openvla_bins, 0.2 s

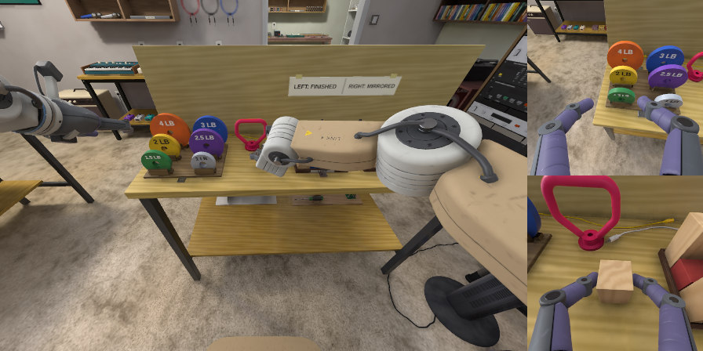R 15 -71 649, -3 -14 99, 100 -3 3, 37, tips 0 -27 146, 0 27 146. L -352 -101 418, -14 -8 99, 98 -12 13, 60, tips 0 39 146, 0 -37 147. Base. Head 0 41. Camera 422, 0 -75 -66

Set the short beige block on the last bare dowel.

129 120 120 128 128 128 46 128 128 128 128 127 128 128 128 128 128 128 128 121 128 128 128 128 128 128 128 128 128 128 128
